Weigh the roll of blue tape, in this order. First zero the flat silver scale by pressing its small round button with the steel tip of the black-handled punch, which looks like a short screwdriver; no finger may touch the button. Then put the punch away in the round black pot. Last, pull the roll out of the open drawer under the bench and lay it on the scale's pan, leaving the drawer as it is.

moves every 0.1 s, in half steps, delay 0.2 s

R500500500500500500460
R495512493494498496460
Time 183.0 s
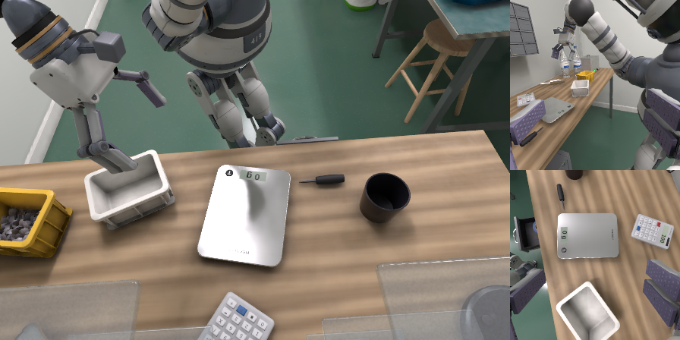C557 R453586322541590486480494402120e479541375 L549584416409507460460504592120e589572504

R490528484484492491460
R487546471474488486500
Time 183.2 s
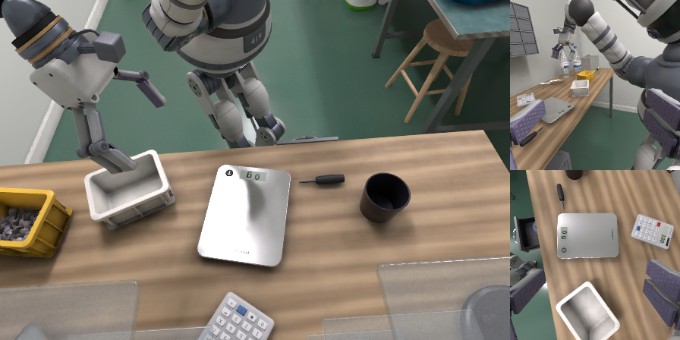C557 R453586322541590486480494402120e479541375 L549584416409507460460504592120e589572504

R487556464469486484460
R493560456466488482468e466504472
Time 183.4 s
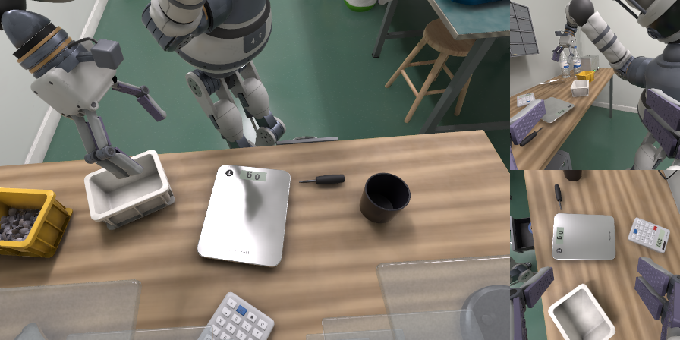C557 R451590319547586481484486402082e476540373 L549584416409507460460504592120e589572504

R501562451464488481500e469514462
R514564444462490482500e485532452
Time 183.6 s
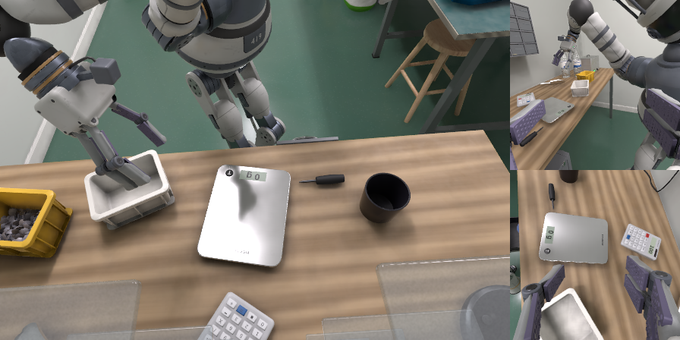C557 R451596315554580474488476404080e473540371 L549584416409507460460504592120e589572504

R525564438462492482500e489536453
R540564433460498484500e497536461
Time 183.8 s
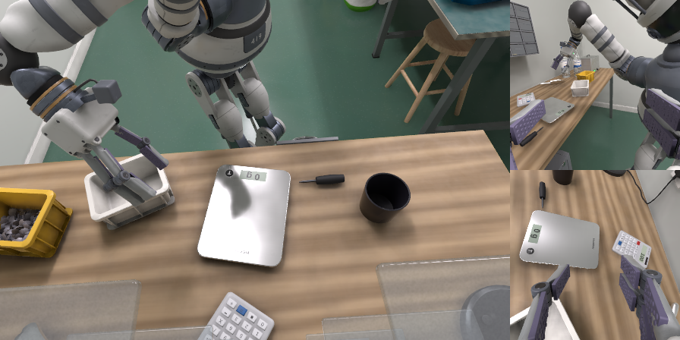C557 R452603310560573466490465407050e471543366 L549583416409507460460504592120e589572505

R554562425459504487500e504532471
R570558422461510491500e524534479
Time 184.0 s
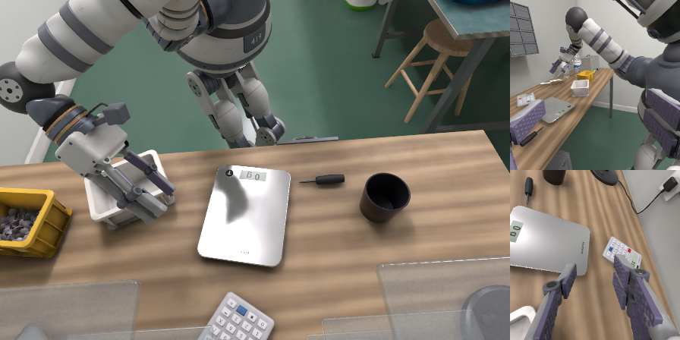C557 R455609303565564459489454412050e470546362 L549584416409507460460504592120e589572505

R582550422464514494500e540536488
R590542425470518498500e558538501
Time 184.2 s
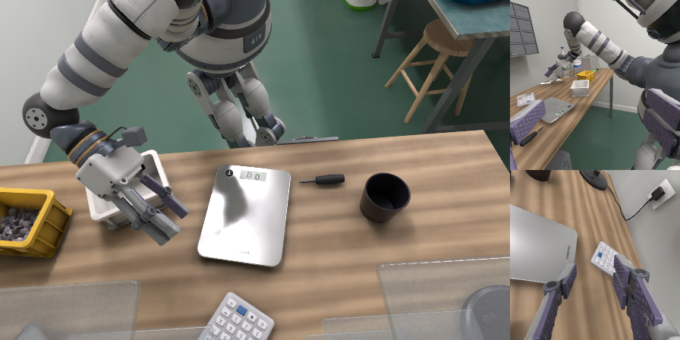C557 R460613297566558452486446417050e470548361 L549583416409507460460504592120e589572505

R595538428473522501500e566534512
R602532434478526504500e570530524
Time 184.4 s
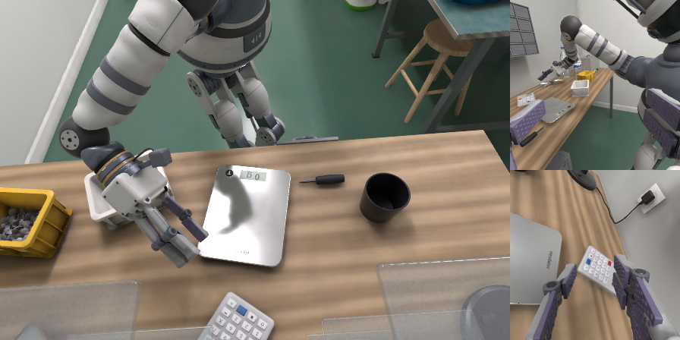C557 R470619288564549440480436426050e476553359 L549584416409507460460504592120e589572504

R607530443481528507500
R614532461491528510500
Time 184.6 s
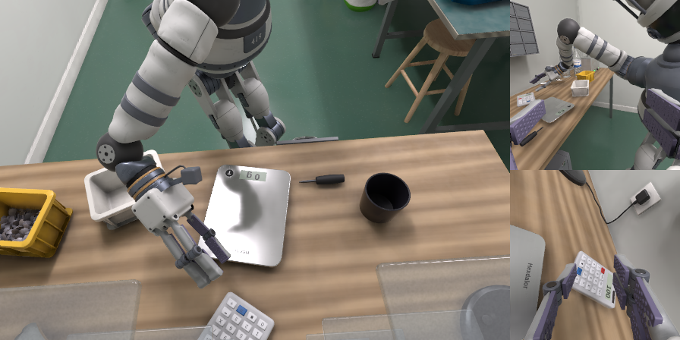C557 R480622281558544432475430433050e482556361 L549583416409507460460504592120e588572505

R619528483501528510500
R617524511515526512500
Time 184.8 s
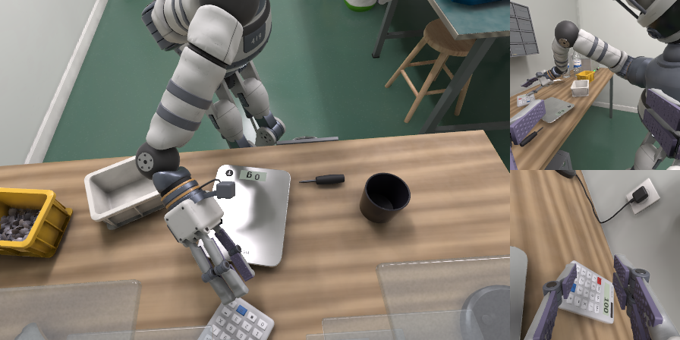C557 R490626277550543425472426439050e490559365 L549584416409507460460504592120e589572504

R607518538526522514500
R592510561533518516500
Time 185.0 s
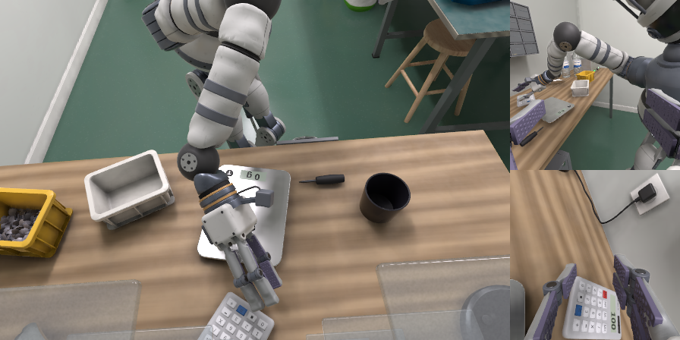C557 R499628276544546423469427439050e494560368 L549584416409507460460504592120e589572504

R572506572538512516500
R550504569537506514500
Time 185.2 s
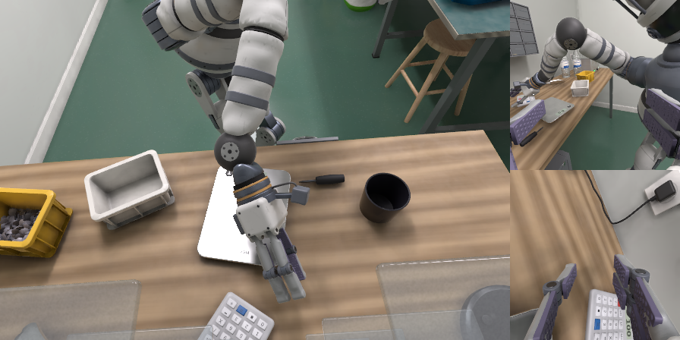C557 R509630281536556425468432434050e499559376 L549584416409507460460504592120e589572504

R533504556532502512500
R529494545524500508500
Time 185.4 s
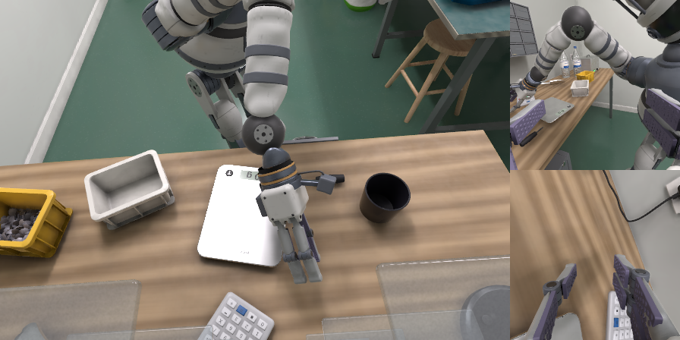C557 R516631289528569433469441426050e493548380 L549584416409507460460504592120e589572504

R530484542522498507500
R531486557527496511500
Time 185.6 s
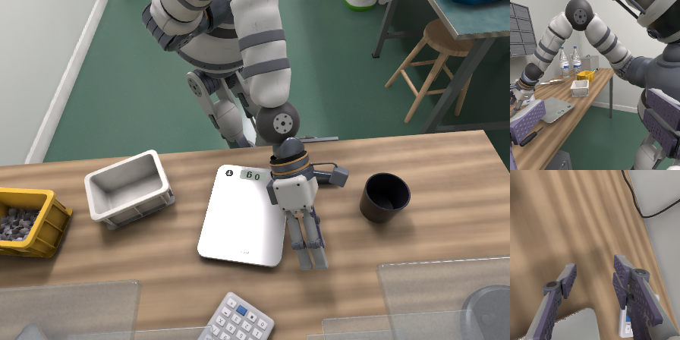C557 R519631294525575439470446421050e479542372 L549584416409507460460504592120e589572504

R529494570536494517500
R530498578540492522500
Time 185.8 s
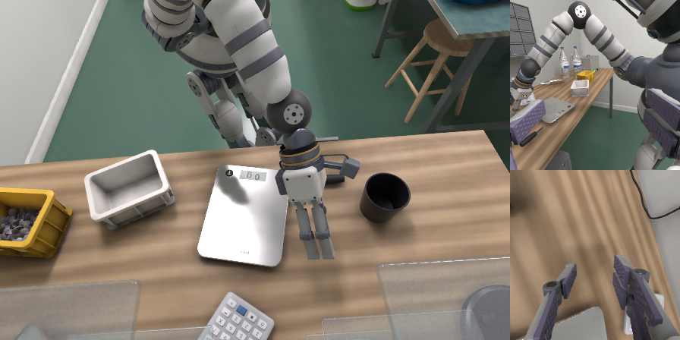C557 R522629299522580445473451417050e468542365 L549584416409507460460504592120e589572504

R530500577540490524500
R530502577539490524500
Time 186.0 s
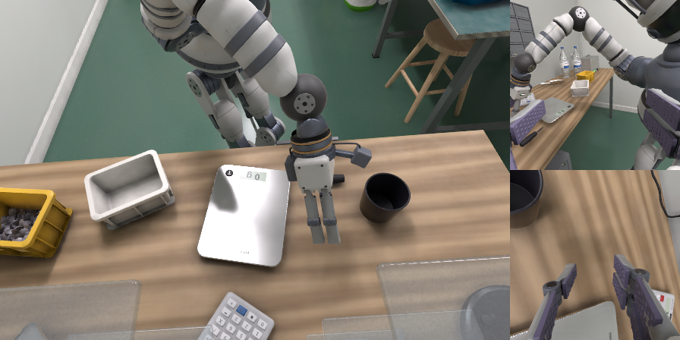C557 R525628306517588456478460411050e464544362 L549584416409507460460504592120e589572504

R529502575537490525500
R529504575535488526500
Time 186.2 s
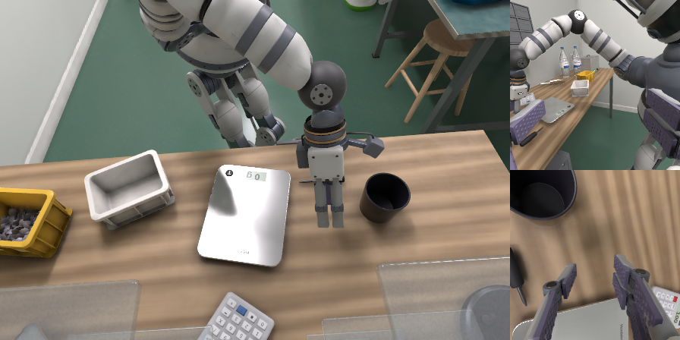C557 R527628314511594467484469406050e466546360 L549584416409507460460504592120e589572504

R528506573533486526500
R528508571531486527500
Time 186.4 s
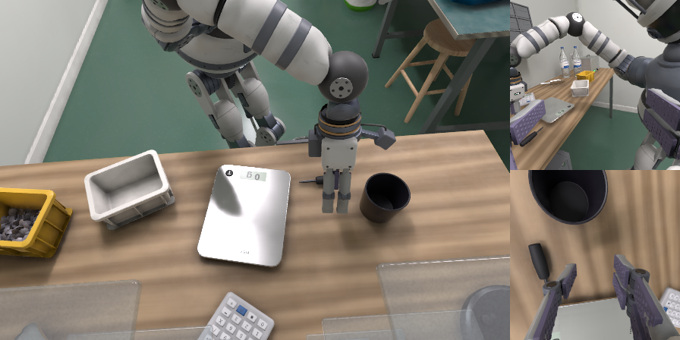C557 R530628321503598478489479403050e470549359 L549584416409507460460504592120e589572504

R524512566528486526500
R520520555523488524500
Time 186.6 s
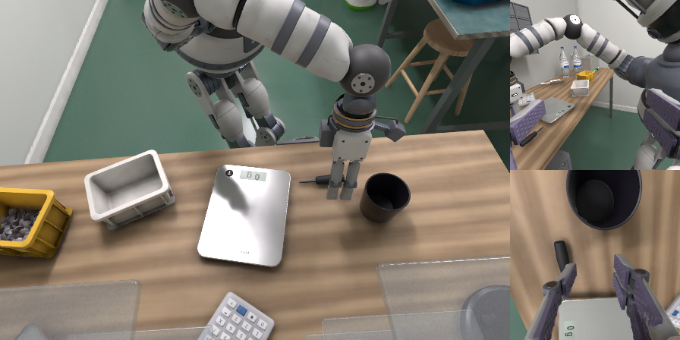C557 R533628328495599488495488401050e476552360 L549584416409507460460504592120e589572504

R514526540517490517500
R507518521
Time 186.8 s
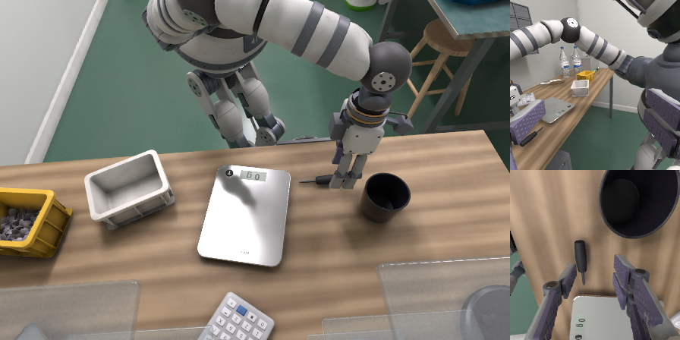C557 R535630334487599496501496400050e482556360 L549584416409507460460504592120e589572504

R503508508503498503500
hold
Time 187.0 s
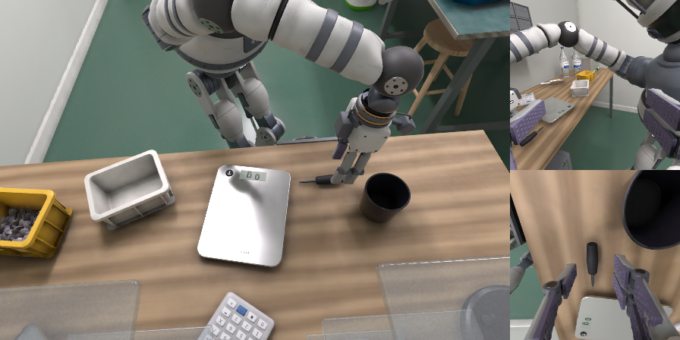C557 R536632336483599499503500400050e484558360 L549584416409507460460504592120e589572504

hold
R500504500
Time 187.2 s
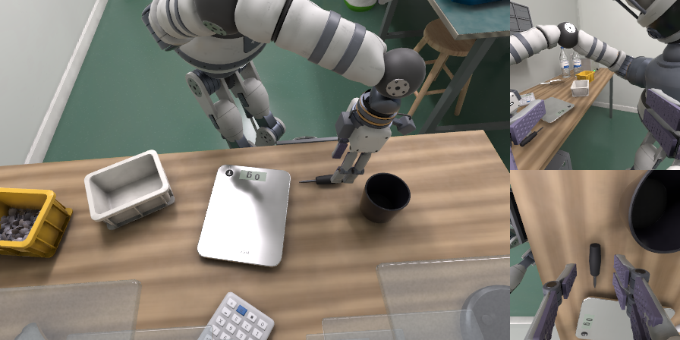C557 R536632337483598500503500400050e485559361 L549583416409507460460504592120e589572504

R500524500
R500546500
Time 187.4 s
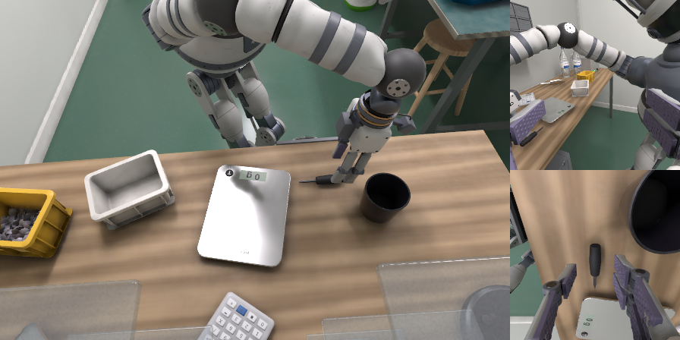C557 R536632337483599500503500400050e485559361 L549584416409507460460504592120e589572504

R499554498
R499548498
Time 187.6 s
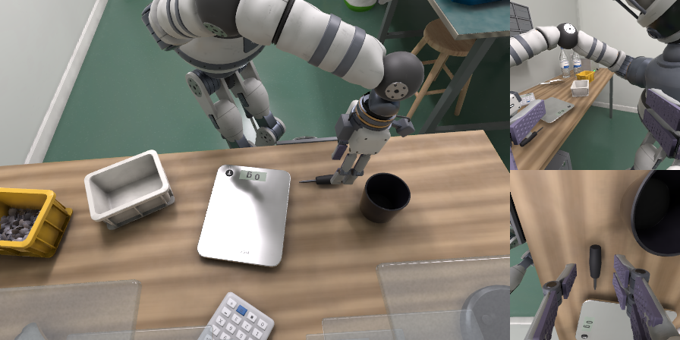C557 R536636337483598500503500400050e485560360 L549584416409507460460504592120e589572504

R500534500
R500526500
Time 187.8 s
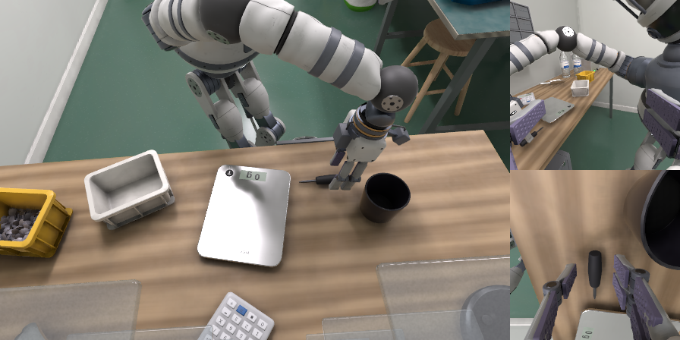C557 R536641336483598500503500400050e486562359 L549584416409507460460504592120e589572504

R500512500
hold
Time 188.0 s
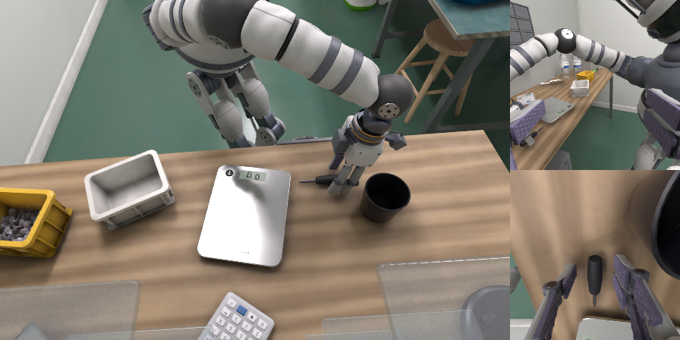C557 R536644337483598500503500400050e486564359 L549584416409507460460504592120e589572504

R500500500
hold
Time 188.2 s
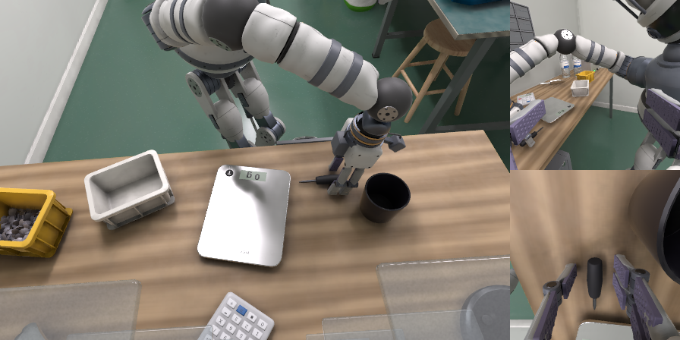C557 R536645337483599500503500400050e486564358 L549584416409507460460504592120e589572504

hold
R500500500500500500460
R500500500500500500460
R500500500500500500460
hold
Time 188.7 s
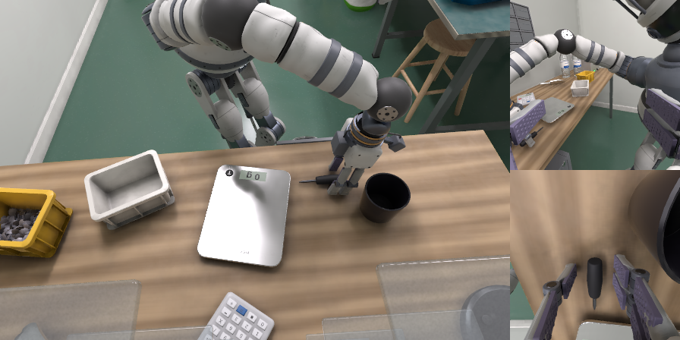C557 R536645336483599500503500400050e486564358 L549584416409507460460504592120e589572504

R498502501500500500461
hold
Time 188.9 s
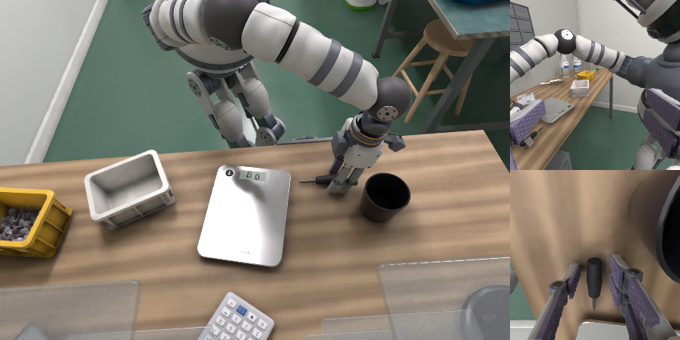C557 R536645336483599500503500400021e486564358 L549584416409507460460504592120e589572504

R500500500
hold
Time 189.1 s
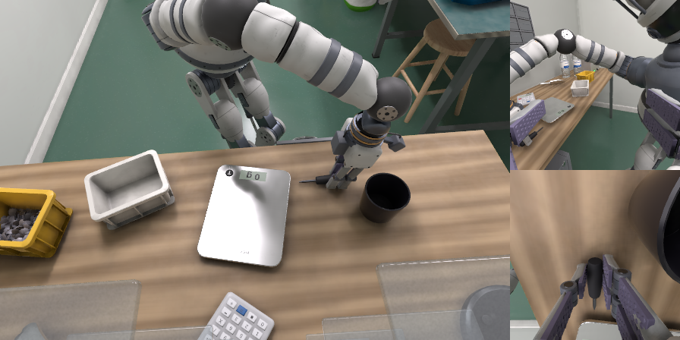C557 R536645337483599499503500400020e486564358 L549584416409507460460504592120e589572504

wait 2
R490468497502500495500e481476500
R481436494504498488500e452454496
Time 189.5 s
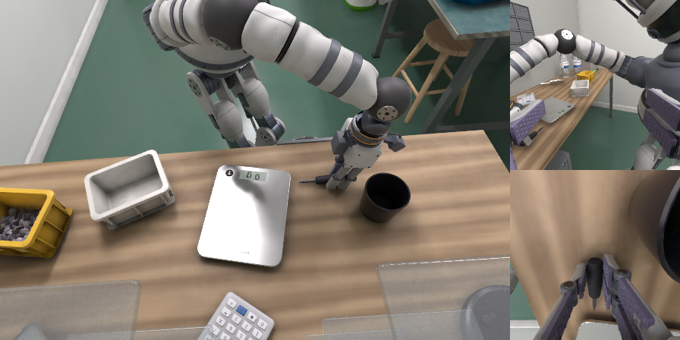C557 R536645337483599499503500400020e486564358 L549584416409507460460504592120e589572504

R464418489508496474500e406442481
R452428485511496466500e374462462
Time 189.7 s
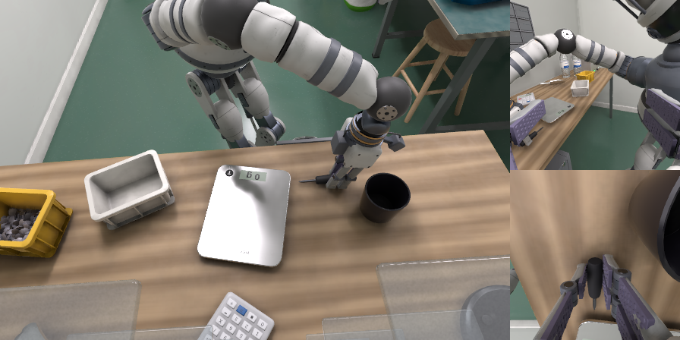C557 R535641336485599500503500400020e482559358 L549584416409507460460504592120e589572504

R445444484514496461500e356486454
R443454482514496461500e352514453
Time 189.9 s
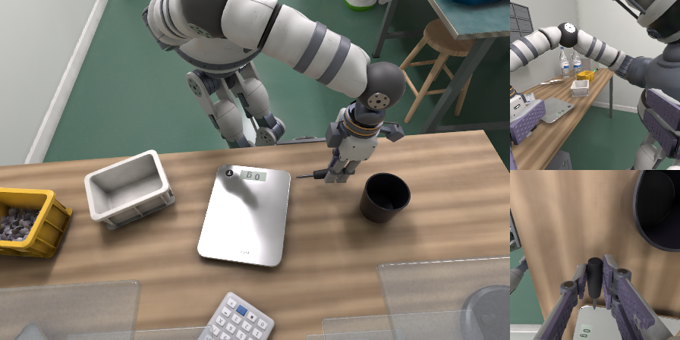C557 R531633335495600502505502400020e470554355 L549583416409507460460504592120e589572504

R441464485514496461500e350542456
R441470485514496461500e357564462
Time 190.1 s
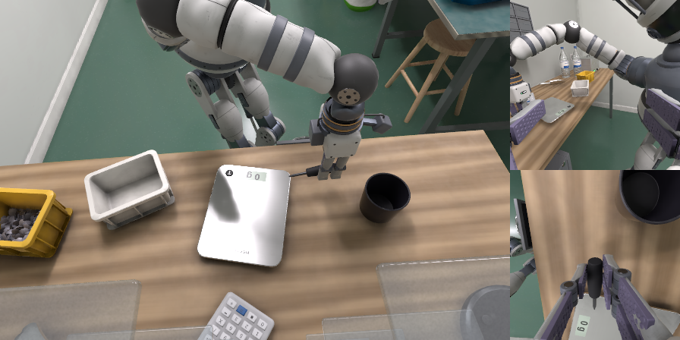C557 R526628333508599506507506400020e456555350 L549584416409507460460504592120e589572504

R442474487514498461500e362578475
R441474489513502459500e370590487
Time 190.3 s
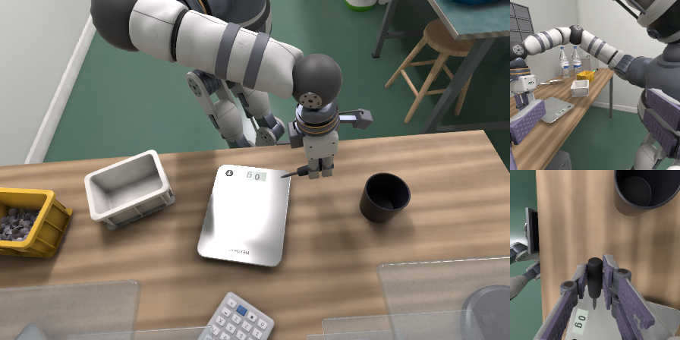C557 R520624332521597511509509401020e441561347 L549584416409507460460504592120e589572504

R440478494511504460500e377596502
R439478496509506461500e385596516
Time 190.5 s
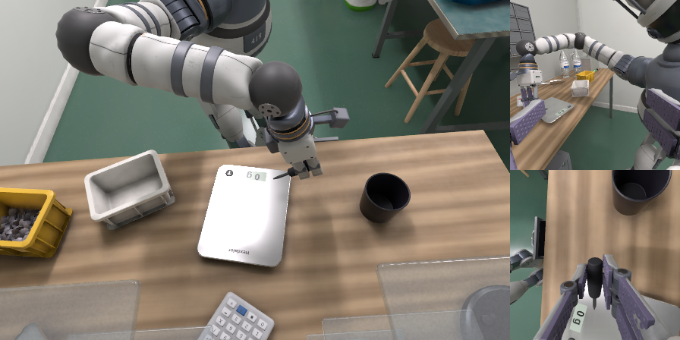C557 R514622331534593515511512401020e428569345 L549584416409507460460504592120e589572504

R439484503507510461500e395598527
R441484506505512460500e402600541
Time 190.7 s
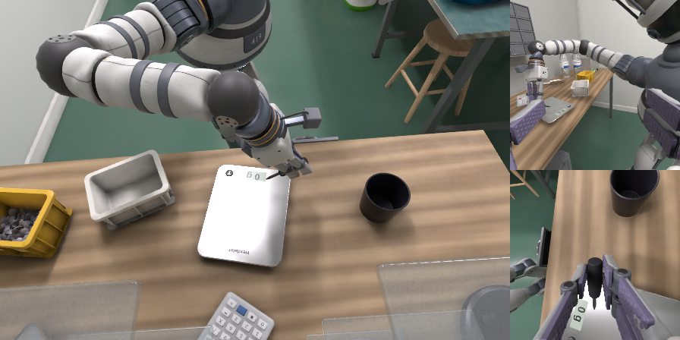C557 R509619330548586517511513402020e416579346 L549584416409507460460504592120e589572504

R442486510501514461500e408598552
R441490515499516462500e417592564
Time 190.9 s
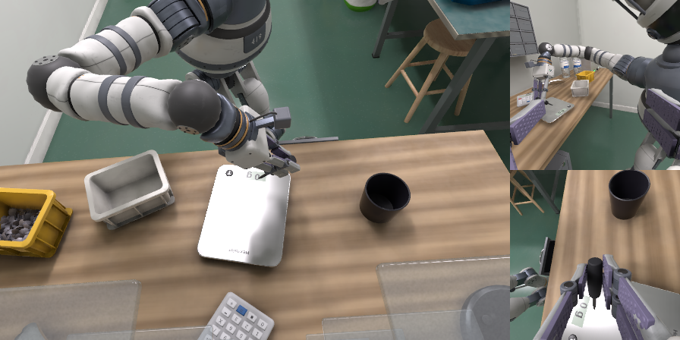C557 R503618330559579517509514401020e406589350 L549583416409507460460504592120e589572504

R444490520495518463500e422586579
R442496523494520466500
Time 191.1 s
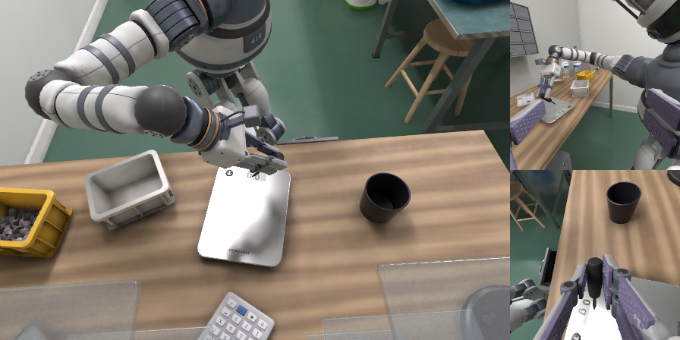C557 R497616331570570513506513401020e398598356 L549583416409507460460504592120e588572504

R444496527492520465500
R446500528490518465500
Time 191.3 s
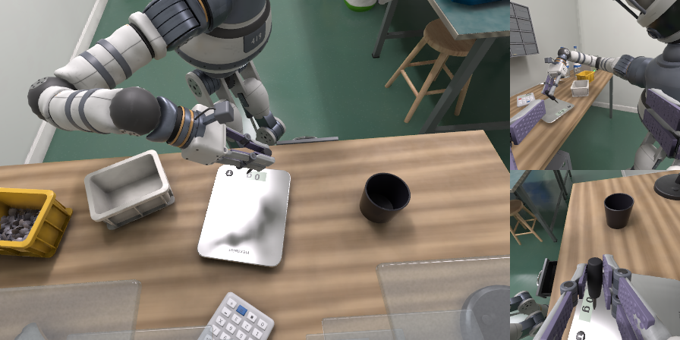C557 R491615333579561507501510401020e390607365 L549584416409507460460504592120e589572504

R448504527489518468500
R452508526489516470500e477568614
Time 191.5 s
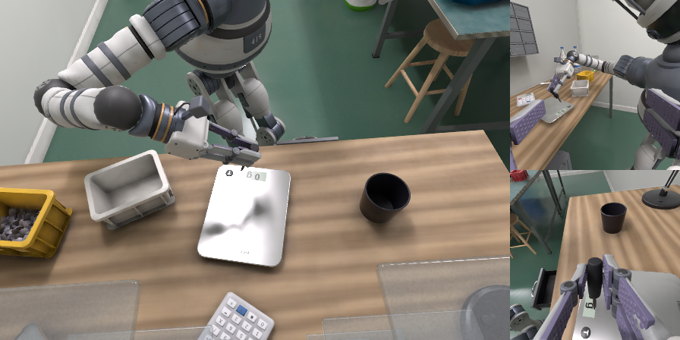C557 R486615336586551499494507400020e385616376 L549584416409507460460504592120e589572504

R457514522491514474500e484550610
R464522519492512477500e489532600
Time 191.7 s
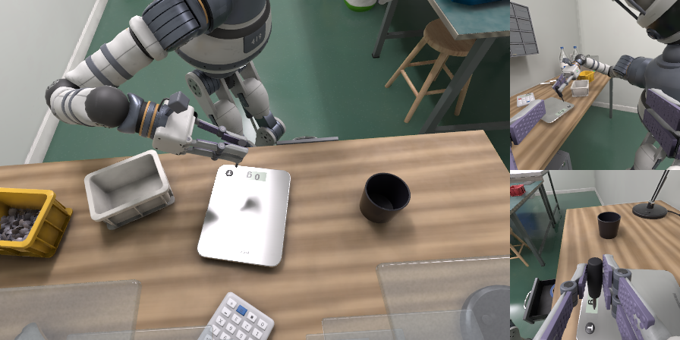C557 R481615339591541491488504401020e383623387 L549584416409507460460504592120e589572504

R477528513493508486500e492512573
R486530507495504493500e492500548
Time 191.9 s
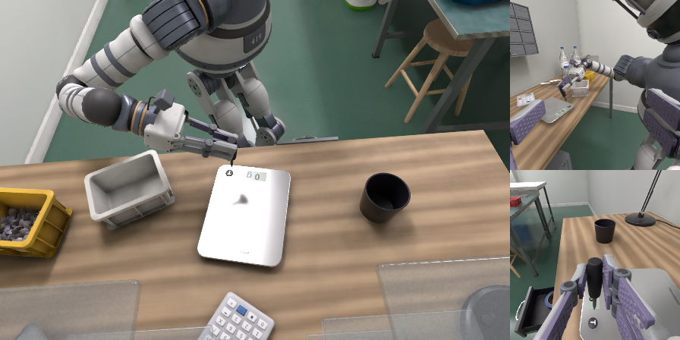C557 R477616340593534487485502401020e382625393 L549583416409507460460504592120e589572504

R492518503499502496500e495494523
hold
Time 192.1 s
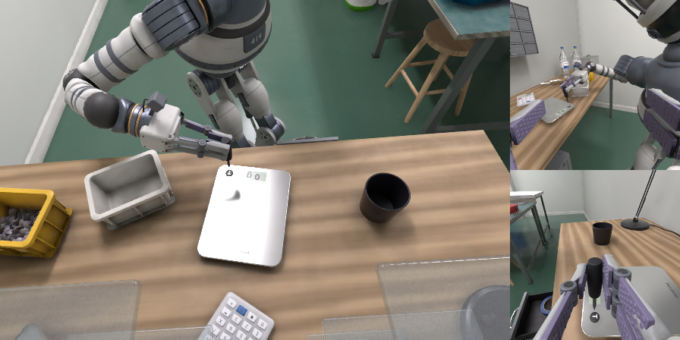C557 R474620342594528482481500402020e381627403 L549584416409507460460504592120e589572504

R500500500500500500500
hold
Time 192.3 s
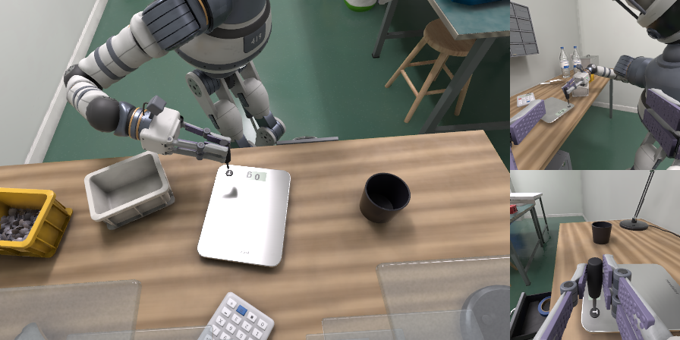C557 R474621342595527481481500402020e381627404 L549584416409507460460504592120e589572504

hold
R500506500e498494501
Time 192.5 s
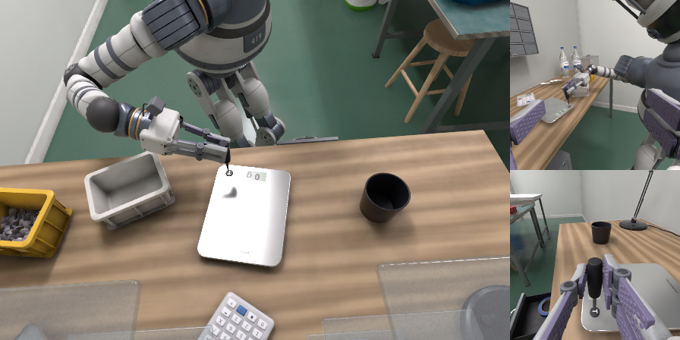C557 R474621342595527481481500402020e381627404 L549583416409507460460504592120e589572504

R499512498e495492504
R499516498e495490504
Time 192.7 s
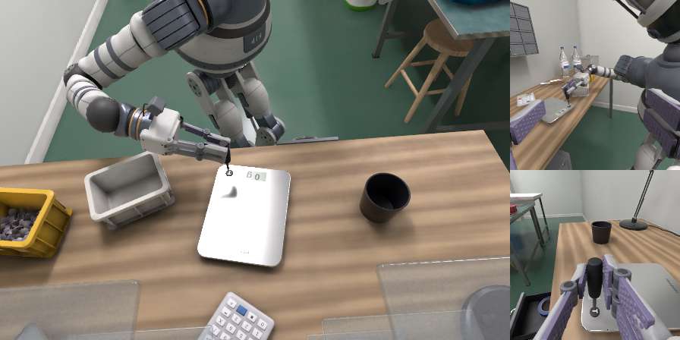C557 R474621342595527482481500402020e381627404 L549584416409507460460504592120e589572504

R499516498e494486502
R500512500e498492501
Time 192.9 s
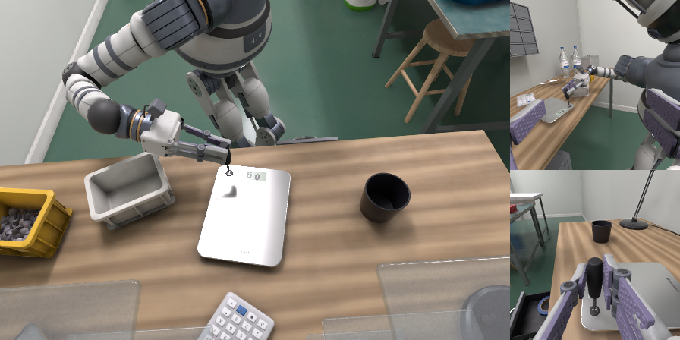C557 R474623342595527482481500402020e380626405 L549584416409507460460504592120e589572504

R500512500
hold
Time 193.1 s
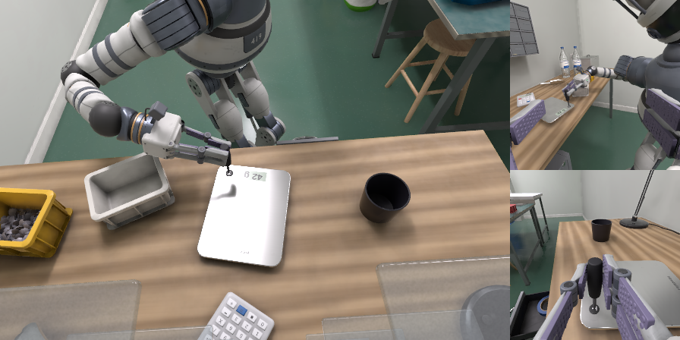C557 R474624342595526482481500402020e380625405 L549583416409507460460504592120e589572504

hold
hold
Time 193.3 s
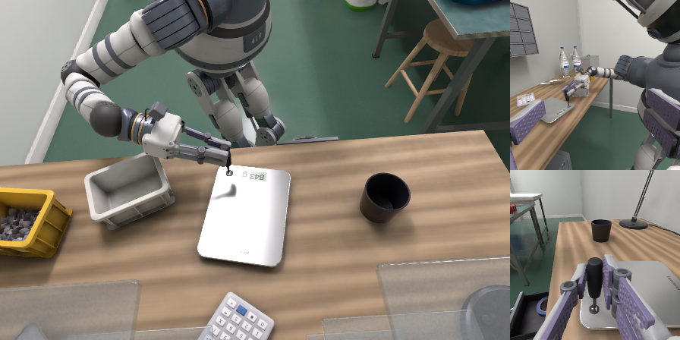C557 R474624342595525481481499402020e380625405 L549584416409507460460504592120e589572504

R511480494503500503500
R525452487506500504500
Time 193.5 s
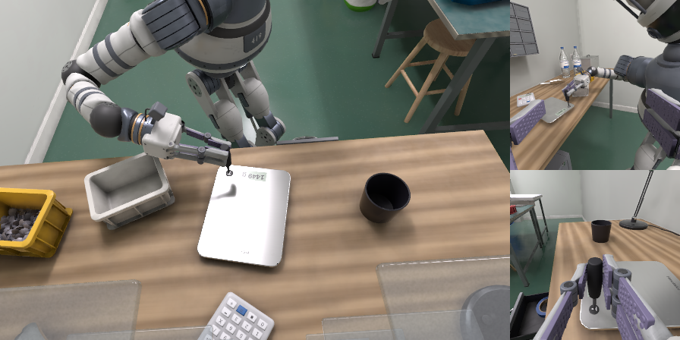C557 R474624342595525481481499402020e380625405 L549584416409507460460504592120e589572504

R550432474508502506500
R574436463511502507500
